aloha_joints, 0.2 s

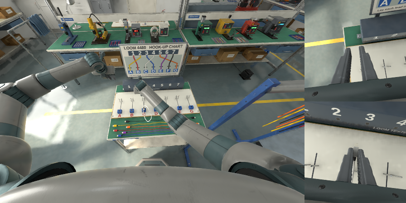R joints 37 -10 -41 66 -1 -77 39, 727 82 875, 49 3 -87, 7 -100 0, 11. L joints 68 49 -74 102 50 -75 58, 725 308 1061, 50 3 -87, 7 -100 0, 19. Torso joints 879. Base. Head 0 54. Camera 129 3 1594, 58 0 -82, 0 -100 0
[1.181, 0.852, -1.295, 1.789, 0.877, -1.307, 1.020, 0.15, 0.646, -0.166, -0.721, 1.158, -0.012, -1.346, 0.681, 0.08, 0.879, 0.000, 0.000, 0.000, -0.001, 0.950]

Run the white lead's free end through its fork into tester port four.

[1.181, 0.852, -1.295, 1.788, 0.877, -1.306, 1.019, 0.15, 0.659, -0.179, -0.718, 1.061, -0.013, -1.264, 0.681, 0.00, 0.879, 0.000, 0.000, 0.000, -0.002, 0.950]
